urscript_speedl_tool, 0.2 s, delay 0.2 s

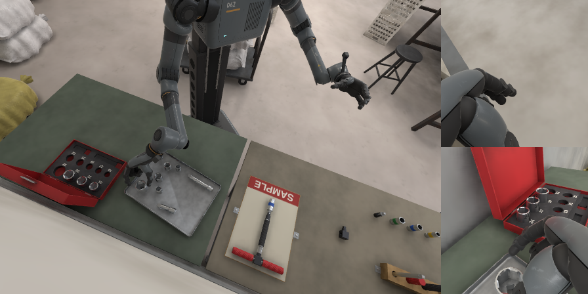R -233 786 255, 0 80 -60, -99 7 10, 37, tips 17 9 123, 27 83 125, 6 44 75, -13 40 66. L 551 512 547, -69 -17 -70, -72 20 66, 96, tips 17 13 122, 29 -106 124, 6 -107 125, -18 -107 121. Base. Camera 854, 10 87 48, 99 -11 0

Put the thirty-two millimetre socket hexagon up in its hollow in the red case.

speedl(in_tool([-0.001, 0.004, 0.006, 0.00, 0.00, 0.00]), a=5) # right
rq_move(156) # right
set_thumb([0.000, 0.000, 0.000]) # right
set_index([0.000, 0.000, 0.000]) # right
set_middle([0.000, 0.000, 0.000]) # right
set_ring([0.000, 0.000, 0.000]) # right
speedl(in_tool([0.000, 0.000, 0.000, 0.00, 0.00, 0.00]), a=5) # left
rq_move(0) # left
set_thumb([0.000, 0.000, 0.000]) # left
set_index([0.000, 0.000, 0.000]) # left
set_middle([0.000, 0.000, 0.000]) # left
set_ring([0.000, 0.000, 0.000]) # left
set_base([0.000, 0.000, 0.00])
